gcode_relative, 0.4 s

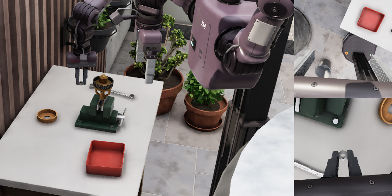R 493 -262 915, 0 0 -100, 100 6 0, 16. L 383 279 1258, 0 0 -100, 0 -100 0, 110. Base. Camera 662 1371 1839, -22 -83 -51, -97 21 9

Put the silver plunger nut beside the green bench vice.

T1 G91 G1 X7.6 Y-13.2 Z-69.7 A0.0 B0.2 C-10.5 S0.3
